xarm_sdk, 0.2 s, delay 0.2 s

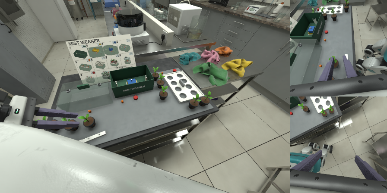R 273 -346 434, 0 0 -100, 0 -100 0, 128. L 227 345 160, 44 -43 -79, -71 -71 -1, 34. Base. Head 16 52. Camera 143 21 529, 60 17 -78, 28 -96 0
right.set_servo_cartesian([272.6, -346.1, 433.7, -180.0, 0.0, -0.1])
right.set_gripper_position(850)
left.set_servo_cartesian([227.1, 345.4, 160.4, -179.5, -38.1, -45.4])
left.set_gripper_position(223)
base.move(0.0, 0.0, 0.0)
head.move(16.0, 51.5)

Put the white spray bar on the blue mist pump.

right.set_servo_cartesian([272.4, -346.2, 434.1, -180.0, 0.0, -0.1])
left.set_servo_cartesian([205.4, 342.8, 156.7, -179.8, -38.5, -48.1])
base.move(-0.1, -0.1, 0.0)
head.move(15.9, 51.5)
